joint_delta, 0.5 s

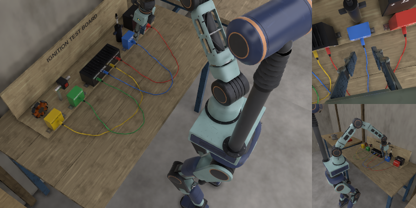R joints 22 38 -2 90 11 41 -31, 598 -219 946, 24 0 -97, 0 -100 0, 47. Torso joints 362. Base. Camera -104 743 2078, 29 -47 -83, -85 -53 0

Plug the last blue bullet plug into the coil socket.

R533348496642497517464513 B500500500
